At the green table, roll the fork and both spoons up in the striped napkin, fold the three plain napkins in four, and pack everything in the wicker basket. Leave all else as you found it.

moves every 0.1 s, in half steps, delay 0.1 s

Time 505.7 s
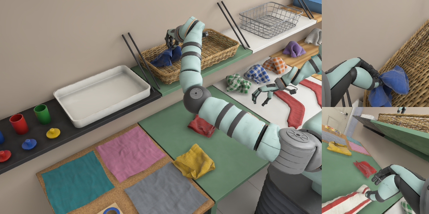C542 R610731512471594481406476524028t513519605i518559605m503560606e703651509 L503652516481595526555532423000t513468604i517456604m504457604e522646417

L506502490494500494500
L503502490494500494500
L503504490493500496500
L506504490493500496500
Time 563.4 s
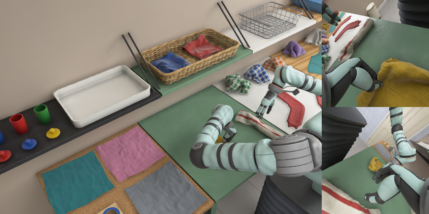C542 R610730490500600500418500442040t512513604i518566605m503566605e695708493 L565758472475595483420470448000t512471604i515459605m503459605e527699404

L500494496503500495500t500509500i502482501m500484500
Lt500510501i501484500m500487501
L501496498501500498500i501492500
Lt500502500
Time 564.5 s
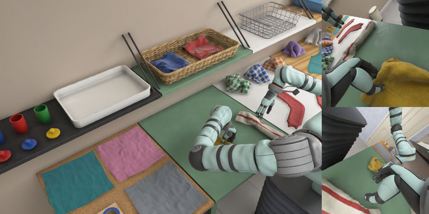C542 R610730490500600500418500442040t512513604i518566605m503566605e695708493 L566757472479597486419474447028t513481604i518441606m503440605e526699402

L499470497506500494500
L498466496507500492500
L498468496506500490500t500501500
L492472493505496491500
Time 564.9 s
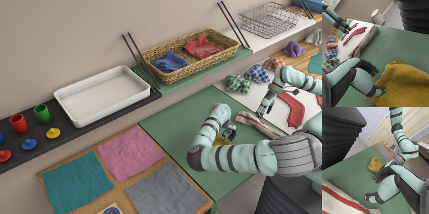C542 R610730490500600500418500442040t512513604i518566605m503566605e695708493 L566751472484598490418481446039t513486604i518435606m503434605e523697399

L485476489503494495500
L477478484503492495500
L470480480503492495500
L466484476505492496500
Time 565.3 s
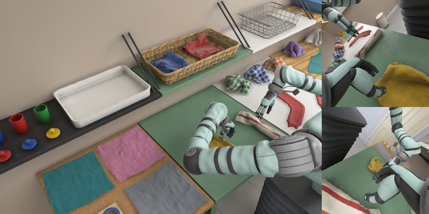C542 R610730490500600500418500442040t512513604i518566605m503566605e695708493 L562746470489599492420487442040t512487604i518435606m503434605e519696393

L464486475505492496500
L461488475503494495500
L463492476503494495500
L466496476503492495500
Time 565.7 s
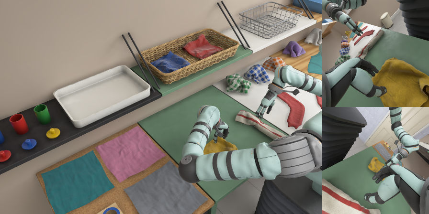C542 R610730490500600500418500442040t512513604i518566605m503566605e695708493 L553744465493600495423491437040t512487604i518435606m503434605e515694384

L466498476502492497500
L464500475504492498500
L463504472504492498500
L463506472502492497500
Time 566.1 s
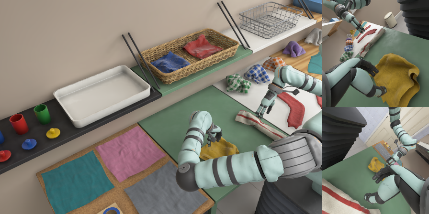C542 R610730490500600500418500442040t512513604i518566605m503566605e695708493 L546744460496600497426495433040t512487604i518435606m503434605e514693377

L465508473502492497500
L469510478503492499500
L476512482503492499500
L485514487502494497500
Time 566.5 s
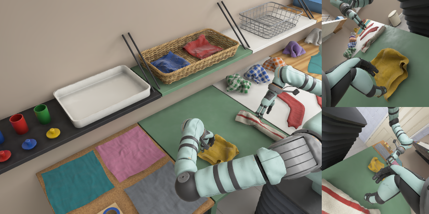C542 R610730490500600500418500442040t512513604i518566605m503566605e695708493 L539746455498600498430498428040t512487604i518435606m503434605e513693369

L492516493501496498500
L498520496
L501524498502498501500
L503520499
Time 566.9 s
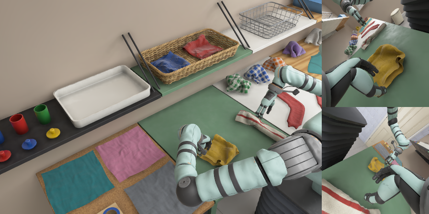C542 R610730490500600500418500442040t512513604i518566605m503566605e695708493 L536751453500600500433499426040t512487604i518435606m503434605e515696366

L501510498500500500500
L501502498
hold
hold
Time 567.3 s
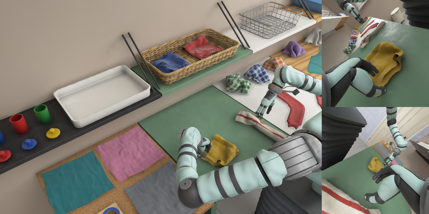C542 R610730490500600500418500442040t512513604i518566605m503566605e695708493 L536754453500600500433500426040t512487604i518435606m503434605e515697366

hold
hold
hold
L503496499
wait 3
L502508501504500498500
L502518501508500493500
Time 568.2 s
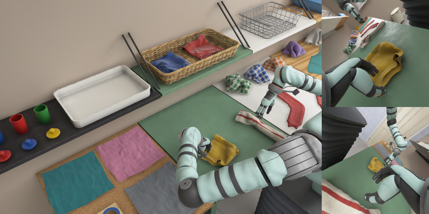C542 R610730490500600500418500442040t512513604i518566605m503566605e695708493 L536755453501600501433501426040t512487604i518435606m503434605e516698366

L503520499508500493500
L504518500508500493500
L503510499
hold
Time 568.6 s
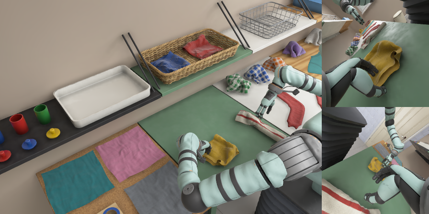C542 R610730490500600500418500442040t512513604i518566605m503566605e695708493 L537759454505600506433508426040t512487604i518435606m503434605e518701365

hold
hold
L503498499
hold
L501498498
L501500498
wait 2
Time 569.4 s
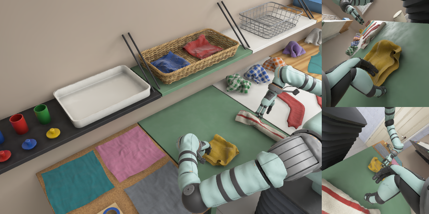C542 R610730490500600500418500442040t512513604i518566605m503566605e695708493 L537759454505600506433508426040t512487604i518435606m503434605e518702364

L501498498
L503500499
hold
L501498498
hold
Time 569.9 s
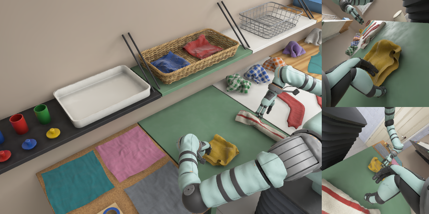C542 R610730490500600500418500442040t512513604i518566605m503566605e695708493 L537760454505600506433508426040t512487604i518435606m503434605e518702365

hold
Lt500497501i500504500m500503500
L503498499t500495500i500506500m500505500
L503498502m500505500
L505498503t500495500i500506500m500505500
L505498503t500495500i500506500m500505500
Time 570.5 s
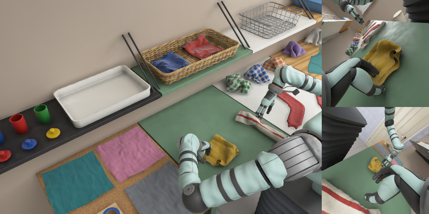C542 R610730490500600500418500442040t512513604i518566605m503566605e695708493 L537760454505600506433508426031t512483604i518441606m503439605e518702365

L505498503i500506500m500505500
L503498502t500495500i500507500m500506500
L503498502t500495500i500506500m500506500
L503500502t500495500i500507500m500506500
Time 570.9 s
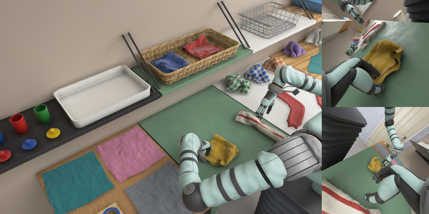C542 R610730490500600500418500442040t512513604i518566605m503566605e695708493 L538760455505600506433508426021t512480605i518448606m503445606e518702365

L503500502t500494500i500507500m500506500
L505500503t500494500i500507500m500506500
L505500503t500493500i500507499m500506500
L503500502t500493500i500507498m500506500
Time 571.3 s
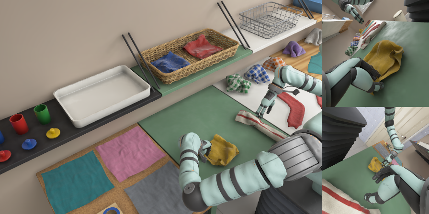C542 R610730490500600500418500442040t512513604i518566605m503566605e695708493 L539760455505600506433508426007t512474605i518456606m503453606e519702366

L503500502t500492499i499506498m500506499
L503502502t500492499m500506499
Lt500492499m500505499
L503502499t500491499m500504500
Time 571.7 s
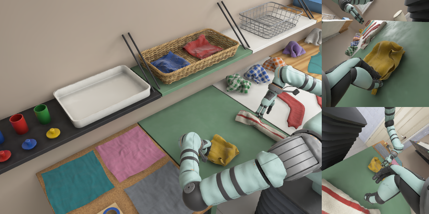C542 R610730490500600500418500442040t512513604i518566605m503566605e695708493 L539760456505600506433508426000t512471606i518459605m503459606e519703367

Lt501491498i500504499m500503499
Lt502485495i499509496m501505497
Lt502479492i498513494m501508496
Lt502478492
